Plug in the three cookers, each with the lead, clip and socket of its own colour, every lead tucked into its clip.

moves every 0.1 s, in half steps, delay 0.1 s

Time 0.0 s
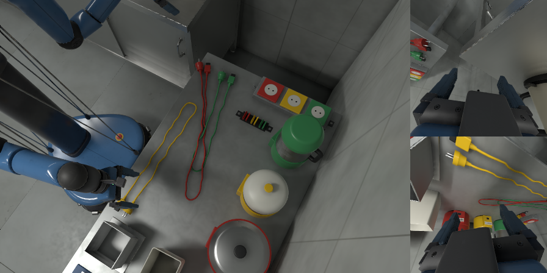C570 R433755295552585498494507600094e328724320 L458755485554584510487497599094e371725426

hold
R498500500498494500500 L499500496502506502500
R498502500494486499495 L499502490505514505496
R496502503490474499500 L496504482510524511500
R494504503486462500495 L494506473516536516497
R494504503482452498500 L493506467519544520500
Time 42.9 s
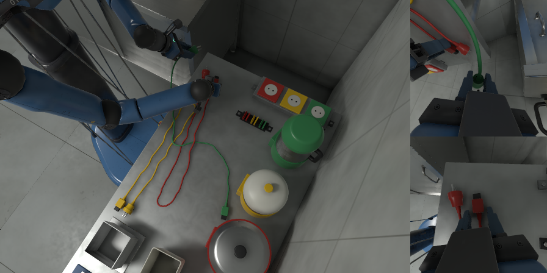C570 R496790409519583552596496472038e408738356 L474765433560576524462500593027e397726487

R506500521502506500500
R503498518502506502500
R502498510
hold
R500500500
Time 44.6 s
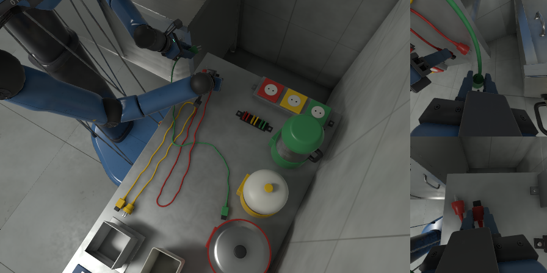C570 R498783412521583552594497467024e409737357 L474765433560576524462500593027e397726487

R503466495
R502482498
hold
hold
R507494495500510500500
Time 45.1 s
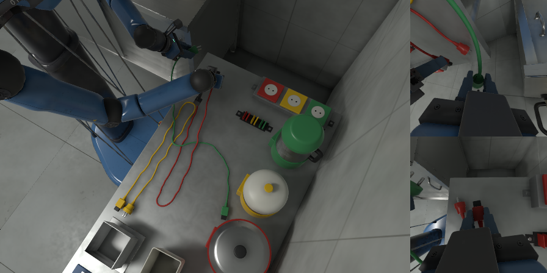C570 R498777412521583552595497467024e410737357 L474765433560576524462500593027e397726487

R514486487500522500500
R523478482500534500500
R532472474500544498500
R537464469500554498500
R541462465500562500500
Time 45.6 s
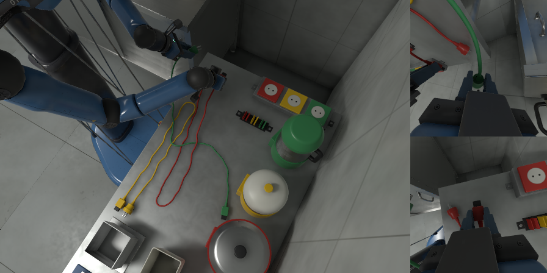C570 R504772407535583544581497441024e409737357 L474765433560576524462500593027e397726487

R540464461500564500500
R536470459500564500500
R529476454500564500500
R522482450500564500500
R520486450500562500500
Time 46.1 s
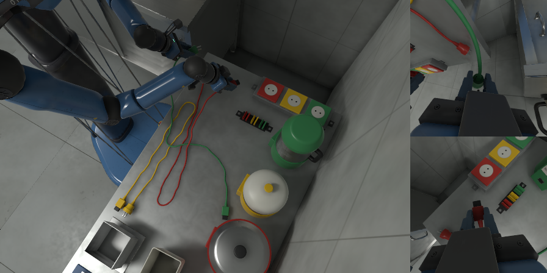C570 R514763394555583513527497404024e410736359 L474765433560576524462500593027e397726487

R520486450498562500500
R517486448498564500500
R515488449500564500500
R513488447500564500500
R506488442500564500500
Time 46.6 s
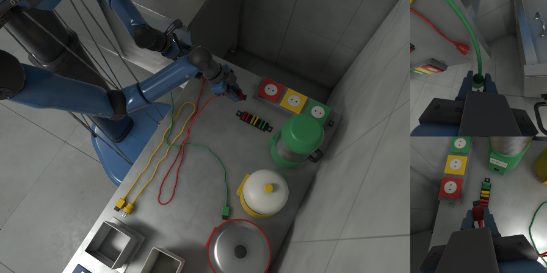C570 R519760381554583483474497404024e415733362 L474765433560576524462500593027e397726487

R497492434500564500500
R489498427500564500500
R484500422500564500500
R480502418500564500500
R478502419500562500500
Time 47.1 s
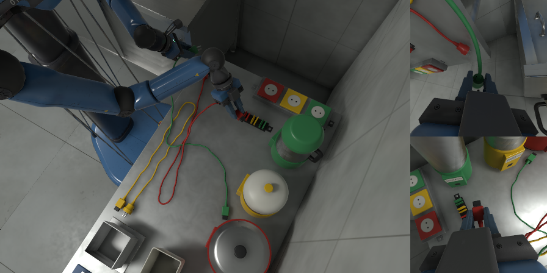C570 R516759359531583453419497441025e424728362 L474765433560576524462500593027e397726487

R476504419500562500500
R474504419500558500500
R470504418500550502500 L502498498
R461506413500538500500 L510496488494494499500
R454508411500530500500 L524496476487486496500
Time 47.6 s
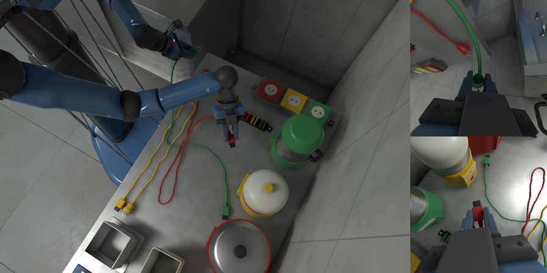C570 R510761339506583444401497484025e429725357 L474765433560576524462501592027e397726487

R452512411500522500500 L540494459479478494500
R452512411500518500500 L554490446472472493500
R450512411498514500500 L568486435466466492500
R452512411498510502500 L575484430460464493500
R452516413500502502500 L579482429458464493500
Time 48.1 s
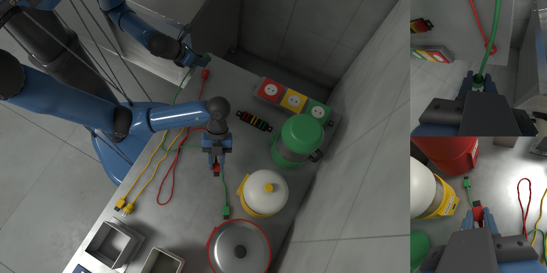C570 R496764314496583444400497502025e422731347 L489763419559578520441525576027e401737468

R453518415500492500500 L579482431457466495500
R455522418500478500500 L580482433457466495500
R458526422498464500500 L582480437457468495500
R460530422498452498500 L585482441457470497500
R462532423500446498500 L587486442457470499500
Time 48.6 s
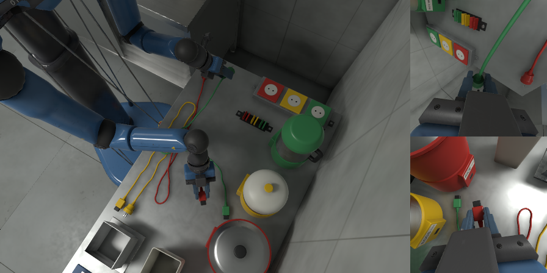C570 R485770291507583445402496482025e407739339 L512758401558581506423552537027e419745444

R469532428500444500500 L590490446457470499500
R480532432500440500500 L592492447457470499500
R496532442500438500500 L595496453459472499500
R510530452500438498500 L598498455459472499500
R514526461500444498500 L598502459458472501500
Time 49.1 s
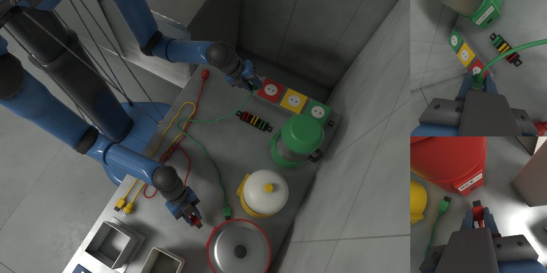C570 R480779272536583457426497433025e390743336 L538756387559580491419558492027e440744430

R511520468500452498500 L597506465456470502500
R508516476498464500500 L600510468456470502500
R504510485498476500500 L599514473456470504500
R501504494500488500500 L599520477456470504500
L600524481456470504500
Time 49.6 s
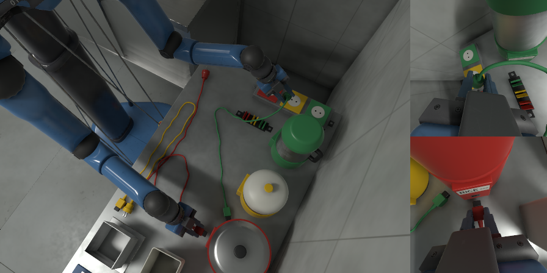C570 R482784265549582472454498411024e391743331 L569759377562574475428541443027e461737423

L599530485454470504500
L596534489454470504500
L584534494458470503500
R500500500 L568532494464474502500
L548526498474482502500
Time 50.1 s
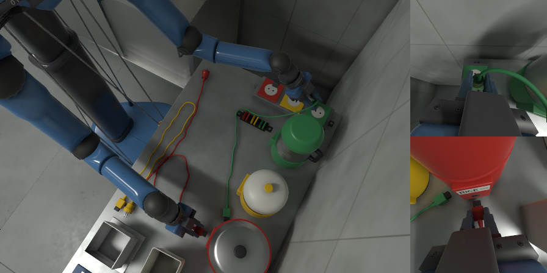C570 R482784265549583472454498411024e391743331 L592767375568565465446512417027e475730421

L530518499482488503500
L514510500
L502502502498498500500
hold
hold
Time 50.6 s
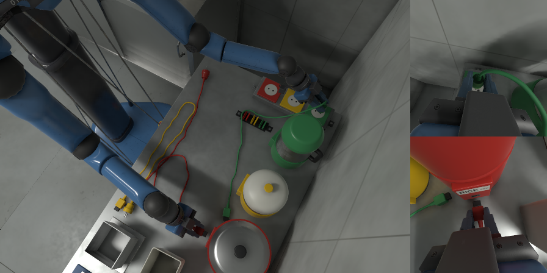C570 R482784265549583472454498411024e391743331 L598770375570562464452502412027e481725421

L498510498500500498500
L498518500
L498520500
L498520500
L498526500
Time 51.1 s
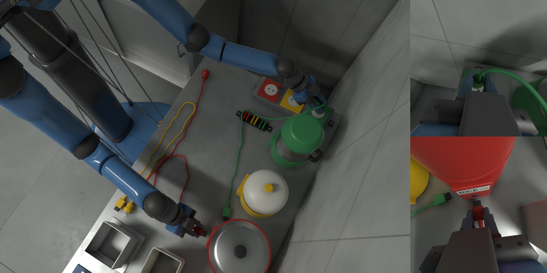C570 R482784265549583472454498411024e391743331 L597773375570561463452502412027e481726421

L498530500
L498542502501500506500
L498548502504500510500
L498554502506500511500
L496564503506500513500
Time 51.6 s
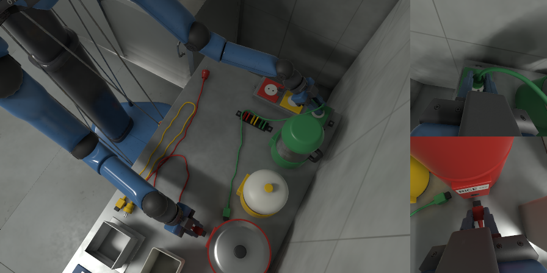C570 R481784265550582472454498411024e391742331 L597776375571560463452502412027e483723420

L496564503
hold
hold
hold
L498538500504500510500
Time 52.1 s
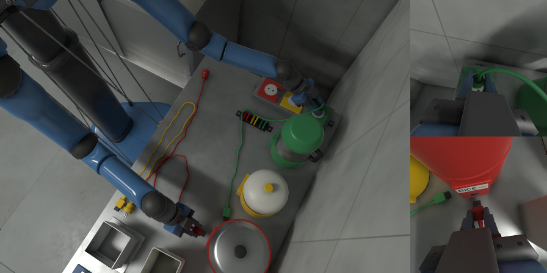C570 R481784265550582472454498411024e391743331 L597777375570561463452502412027e484723420

L498520500503500506500
L498504500500500502500
L500490500500500498500
L500486500
hold
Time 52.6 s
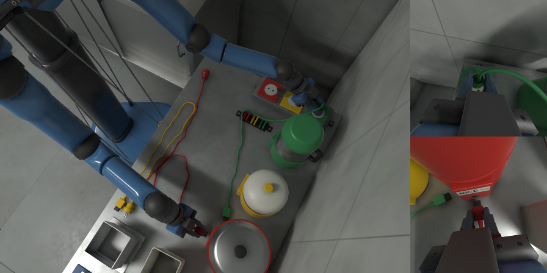C570 R483784265549583472454498411024e391743331 L597777375570562464452502412027e481725420

hold
hold
L500486500497500496515
hold
hold
hold
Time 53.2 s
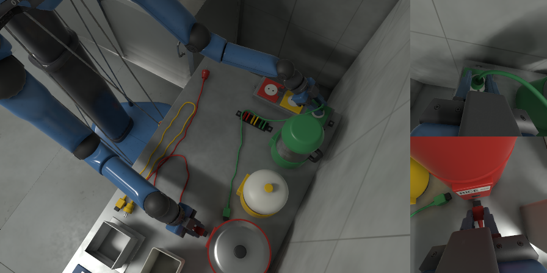C570 R482784265549583472454498411024e391743331 L598774375571560463452502412042e482725421

hold
hold
R494494503 L489496506
R483482509500498502500 L472478515
R487486506 L450464517500502502500
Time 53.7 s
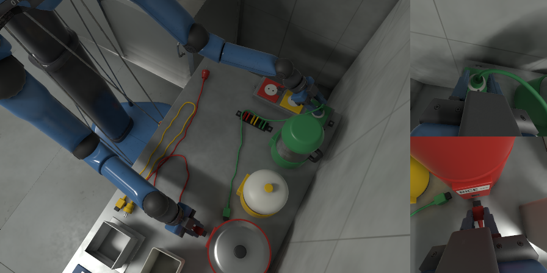C570 R481783266549583473454498411024e390743331 L595773376570561463452502412042e478728422

R509504494500500500500 L433456512500504502500
R520514488 L418460494502510502494
R515510493 L406466472502516502500
L399468457500520502490
L396466449500522502500
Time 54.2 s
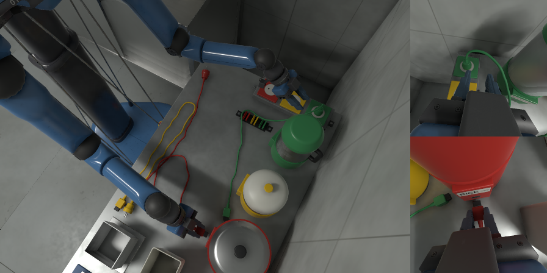C570 R483784265549583473454498411024e392742330 L575763374566562458445502417032e463737425

L399466442500522502496
L403466434500522502500
L412466424500522502495
L420466414498520502500
L431466406498518502496
